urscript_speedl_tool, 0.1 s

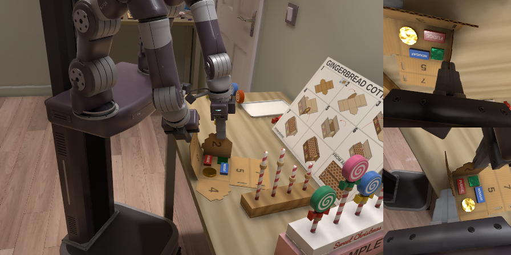R 25 526 891, 27 79 55, 96 -22 -15, 0. L 127 546 950, 14 99 -1, 14 -1 99, 1. Base. Camera 633, 3 48 87, 100 -6 0

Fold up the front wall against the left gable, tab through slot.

speedl(in_tool([-0.004, 0.017, 0.119, -0.34, -0.03, -0.22]), a=5) # right
rq_move(255) # right
speedl(in_tool([0.004, 0.000, -0.002, 0.00, 0.00, 0.00]), a=5) # left
rq_move(254) # left
set_base([0.000, 0.000, 0.00])
